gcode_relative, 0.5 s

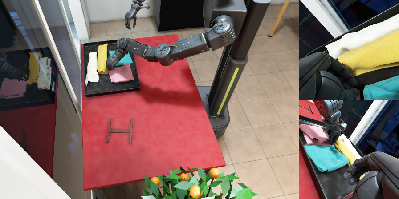R 571 -192 117, 1 27 -96, 67 72 21, 30, tips 12 18 104, 20 61 105, 5 61 105, -9 34 56, -18 33 50. L 680 101 17, 10 -5 -99, -80 -59 -5, 1, tips 13 -34 103, 19 -48 105, 5 -46 104, -8 -34 51, -18 -33 46. Base. Camera 398 1180 1161, 2 -59 -81, -100 -4 1

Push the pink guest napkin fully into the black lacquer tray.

T1 G91 G1 X0.0 Y0.0 Z0.0 A0.0 B0.0 C0.0 S29.3
T2 G91 G1 X-0.9 Y-0.1 Z8.0 A0.0 B0.0 C0.0 S14.8
T2 M100 (thumb) -1.1 6.9 1.9
T2 M100 (index) 1.1 -4.0 0.9
T2 M100 (middle) 0.9 -9.2 1.1
T2 M100 (ring) 0.2 0.4 4.8
T2 M100 (little) -0.3 0.2 3.2
